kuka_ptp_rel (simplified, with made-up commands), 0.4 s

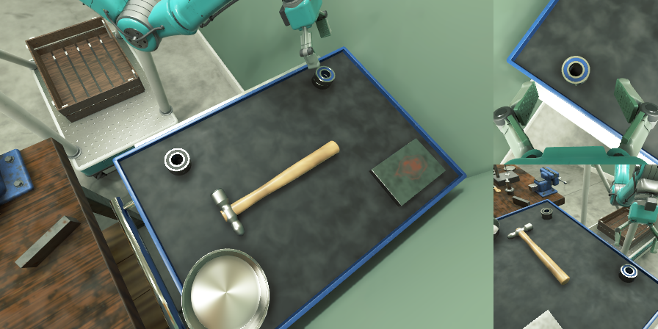R joints -45 46 88 -6 -94 7, 892 555 1048, 53 37 -76, 58 -81 0, 96. Camera 1153 128 1467, -25 27 -93, 54 83 9

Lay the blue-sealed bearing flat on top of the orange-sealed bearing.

PTP_REL {A1 -0.18, A2 0.38, A3 2.94, A4 -0.16, A5 -3.31, A6 -0.25}
